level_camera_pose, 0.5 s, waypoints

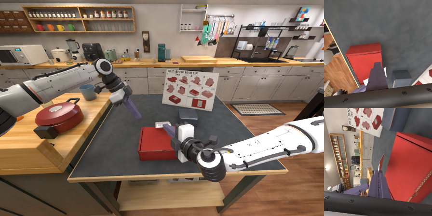R 20 361 368, -41 32 85, 2 94 -34, 0. L -121 342 426, 40 91 3, -8 0 100, 0. Base. Head 0 34. Camera 518, 0 57 82, 100 0 0
R505590342459532585502594466000 L470586357540591503492500600000 B500500500 E500500

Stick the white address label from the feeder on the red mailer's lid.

L470585356540591503492500600000 B468501477
